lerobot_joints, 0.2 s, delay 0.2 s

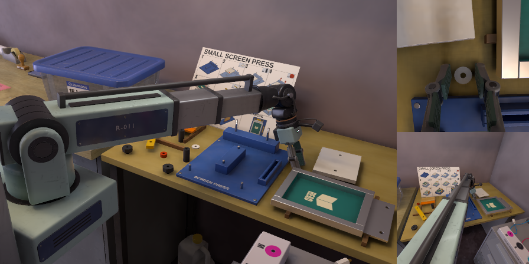R joints 28 86 114 121 -21 -76 -115, 664 -413 19, 0 -39 -92, -100 0 0, 35. Torso joints 681. Base. Camera -402 -645 644, 78 44 -45, 51 -86 4
{"j1.pos": 27.7, "j2.pos": 86.5, "j3.pos": 114.3, "j4.pos": 121.2, "j5.pos": -21.1, "j6.pos": -76.3, "j7.pos": -114.6, "grip.pos": 37, "t1.pos": 681.0, "forward.pos": 0.0, "left.pos": 0.0, "turn_left.pos": 0.0}

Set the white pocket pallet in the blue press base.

{"j1.pos": 28.0, "j2.pos": 87.9, "j3.pos": 112.9, "j4.pos": 119.8, "j5.pos": -21.4, "j6.pos": -76.4, "j7.pos": -114.9, "grip.pos": 37, "t1.pos": 681.1, "forward.pos": 0.0, "left.pos": 0.0, "turn_left.pos": 0.0}
